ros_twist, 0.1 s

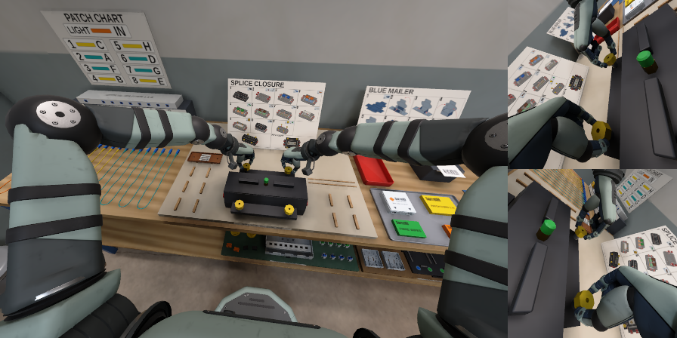R 564 -80 103, 0 0 -100, 64 77 0, 12, tips 14 22 104, 13 57 105, 5 37 54, -8 34 49. L 566 84 104, 0 0 -100, -71 71 0, 12, tips 12 -22 104, 13 -57 105, 5 -36 55, -9 -34 49. Base. Head 6 49. Camera 133 8 585, 65 7 -75, 10 -99 0

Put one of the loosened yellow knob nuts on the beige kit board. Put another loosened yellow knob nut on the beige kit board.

right_twist: {linear: {x: 0.002, y: 0.005, z: 0.000}, angular: {x: -0.01, y: -0.01, z: 1.73}}
right_gripper: {position: 0.000}
right_thumb: {thumb_x: 0.000, thumb_y: 0.000, thumb_z: 0.000}
right_index: {index_x: 0.000, index_y: 0.000, index_z: 0.000}
right_middle: {middle_x: 0.000, middle_y: 0.010, middle_z: -0.010}
right_ring: {ring_x: 0.000, ring_y: 0.010, ring_z: -0.012}
left_twist: {linear: {x: 0.001, y: -0.001, z: -0.004}, angular: {x: -0.01, y: -0.01, z: 2.03}}
left_gripper: {position: 0.000}
left_thumb: {thumb_x: 0.000, thumb_y: 0.000, thumb_z: 0.000}
left_index: {index_x: 0.000, index_y: 0.000, index_z: 0.000}
left_middle: {middle_x: 0.000, middle_y: 0.000, middle_z: 0.000}
left_ring: {ring_x: 0.000, ring_y: 0.000, ring_z: 0.000}
cmd_vel: {linear: {x: 0.000, y: 0.000}, angular: {z: 0.00}}
head: {pan: 0.00, tilt: 0.00}
